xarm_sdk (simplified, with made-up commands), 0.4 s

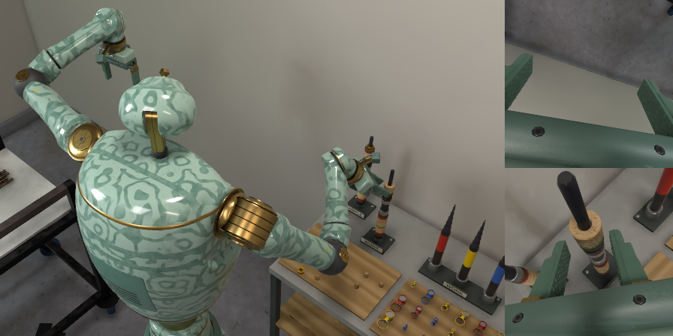R 580 -364 270, 54 -53 -65, -69 -72 1, 42. L 373 459 478, 0 0 -100, 0 100 0, 110. Base. Camera -656 -718 1536, 60 40 -69, 55 -84 -1
right.set_servo_cartesian([579.8, -364.2, 269.6, 179.1, -49.4, -43.3])
right.set_gripper_position(326)
left.set_servo_cartesian([372.7, 459.2, 478.1, -180.0, -0.1, -180.0])
left.set_gripper_position(850)
base.move(0.0, 0.0, 0.0)

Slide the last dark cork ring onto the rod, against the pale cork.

right.set_servo_cartesian([527.4, -312.7, 225.7, 179.0, -49.4, -43.2])
left.set_servo_cartesian([372.3, 459.5, 478.0, -180.0, 0.0, -180.0])
base.move(0.0, -0.1, 0.0)
